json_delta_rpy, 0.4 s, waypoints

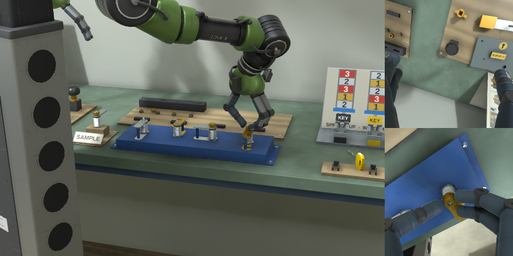R 331 -282 57, 0 -7 -100, -3 -100 7, 15, tips 0 -16 129, 12 15 131, -12 17 131. L 243 296 216, 8 -12 -99, -57 81 -15, 126, tips 0 75 145, 12 -74 147, -12 -74 147. Base. Camera -737 -1037 552, 70 62 -35, 65 -76 -1

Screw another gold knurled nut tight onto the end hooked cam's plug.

{"right": {"position": {"x": -1.7, "y": 1.0, "z": -2.7}, "rotation": {"roll": 2.0, "pitch": 0.0, "yaw": 0.1}, "grip": 0.09, "thumb": {"thumb_x": 0.0, "thumb_y": 1.6, "thumb_z": 0.0}, "index": {"index_x": 0.0, "index_y": -1.8, "index_z": 0.0}, "middle": {"middle_x": 0.0, "middle_y": -4.0, "middle_z": -0.1}}, "left": {"position": {"x": 0.1, "y": 0.1, "z": -0.1}}, "base": {"forward": 0.2, "left": 0.0, "turn_left": 0.0}}
